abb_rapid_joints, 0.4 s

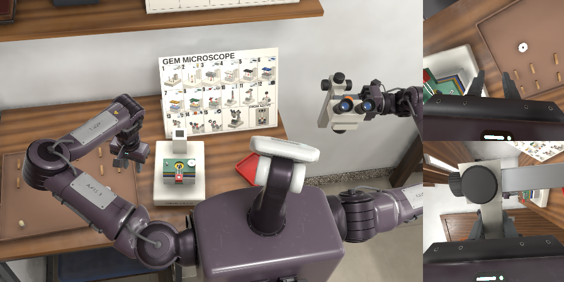R joints 40 80 -35 80 -63 80 120, 483 -347 346, 15 99 0, 0 0 -100, 30. L joints 115 50 -125 103 -71 12 -69, 481 270 144, 0 0 -100, 48 88 0, 34. Torso joints 829. Base. Camera -357 224 1404, 58 -14 -81, -17 -98 4
T_ROB_R: MoveAbsJ [39.7,79.7,-35.0,80.0,-63.4,79.6,119.6], vmax, fine, tool0;
T_ROB_R: g_MoveTo 29.7;
T_ROB_L: MoveAbsJ [114.9,50.1,-125.4,103.2,-70.9,11.5,-68.6], vmax, fine, tool0;
T_ROB_L: g_MoveTo 34.0;
Set_torso [828.8];
Set_base [0.0,0.0,0.0];

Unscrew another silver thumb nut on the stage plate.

T_ROB_R: MoveAbsJ [38.9,79.6,-33.6,80.1,-64.0,79.4,119.7], vmax, fine, tool0;
T_ROB_R: g_MoveTo 0.0;
T_ROB_L: MoveAbsJ [118.1,43.4,-125.2,105.8,-69.9,14.9,-95.5], vmax, fine, tool0;
Set_base [-0.1,0.2,0.0];
